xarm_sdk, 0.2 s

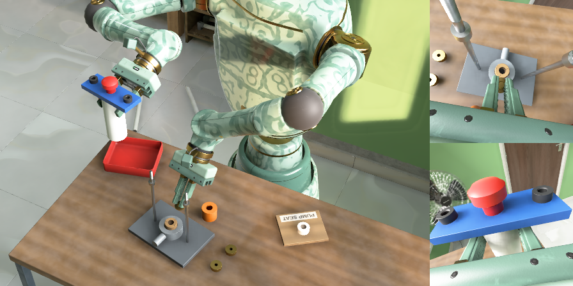R 585 -82 354, 95 7 -31, 6 -100 -1, 48. L 539 92 104, 57 4 -82, 7 -100 0, 11. Base. Camera 1299 878 1394, -53 -47 -70, -67 74 1
right.set_servo_cartesian([584.8, -82.3, 353.8, -177.7, -71.9, 1.5])
right.set_gripper_position(371)
left.set_servo_cartesian([538.6, 91.8, 104.4, 179.9, -34.6, 4.3])
left.set_gripper_position(83)
base.move(0.0, 0.0, 0.0)

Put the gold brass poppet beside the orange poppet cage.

right.set_servo_cartesian([584.3, -82.0, 354.5, -177.7, -72.0, 1.5])
right.set_gripper_position(308)
left.set_servo_cartesian([498.8, 103.5, 105.8, 179.9, -34.6, 6.8])
left.set_gripper_position(61)
base.move(0.0, -0.1, 0.0)
